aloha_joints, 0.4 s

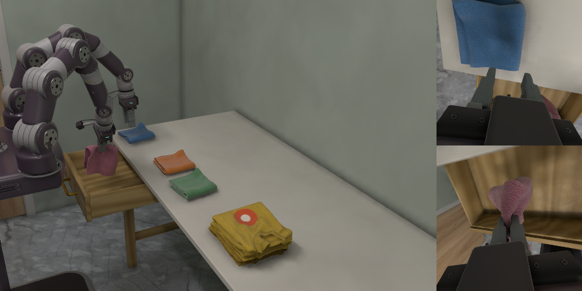R joints -39 22 32 101 63 20 -21, 333 125 849, -1 40 -92, 2 -92 -40, 10. L joints 10 25 32 80 0 39 -8, 500 264 880, 6 1 -100, 2 -100 -1, 45. Torso joints 652. Base. Camera -76 -1563 1648, 45 79 -42, 88 -48 3
[0.166, 0.438, 0.551, 1.398, -0.005, 0.688, -0.145, 0.48, -0.688, 0.389, 0.564, 1.759, 1.100, 0.356, -0.367, 0.11, 0.652, 0.000, 0.000, 0.000]

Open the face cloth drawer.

[0.167, 0.438, 0.551, 1.398, -0.004, 0.688, -0.146, 0.48, -0.756, 0.469, 0.717, 1.532, 1.338, 0.354, -0.533, 0.06, 0.652, 0.000, 0.000, 0.000]
